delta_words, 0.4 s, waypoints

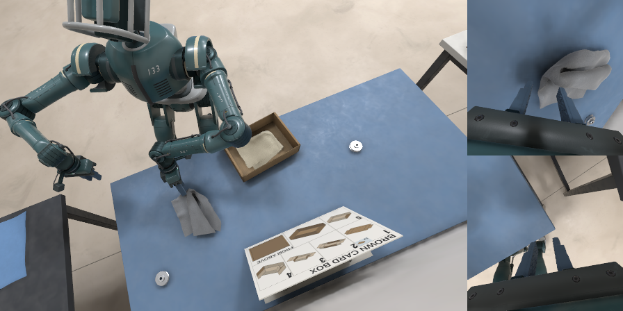R -654 844 326, 0 100 0, -100 0 -4, 28. L -323 948 300, 16 91 -39, 35 -42 -84, 45. Base. Camera 1776, -10 90 42, 99 11 0

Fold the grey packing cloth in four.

R right 0 L up 38 near 6 tipaway 4 tipleft 2 B500500500
